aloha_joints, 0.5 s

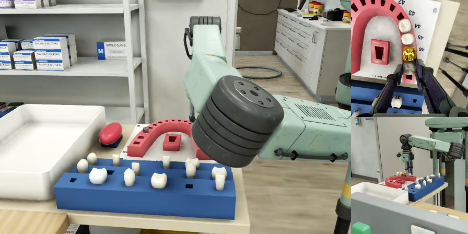R joints -28 105 68 125 65 99 -6, 501 -221 57, 0 0 -100, -99 11 0, 28. Torso joints 617. Base. Camera 684 502 402, -14 -91 -38, -99 16 -1
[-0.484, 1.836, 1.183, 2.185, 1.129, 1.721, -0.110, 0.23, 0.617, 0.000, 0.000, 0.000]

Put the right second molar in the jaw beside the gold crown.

[-0.485, 1.833, 1.187, 2.186, 1.133, 1.718, -0.109, 0.36, 0.617, 0.000, 0.000, 0.000]
